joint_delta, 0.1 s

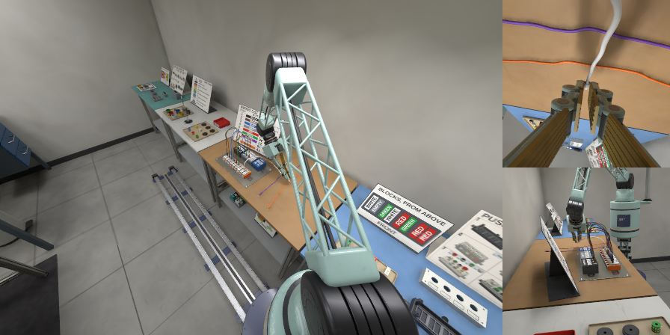R joints 14 65 84 -24 71 -22, 672 -292 67, -65 -23 -72, 39 -92 -5, 8. Torso joints 227. Base. Head -20 44. Camera 57 182 861, 67 -25 -70, -34 -94 0

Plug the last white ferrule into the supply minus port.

R550441530655424360492 B500500500
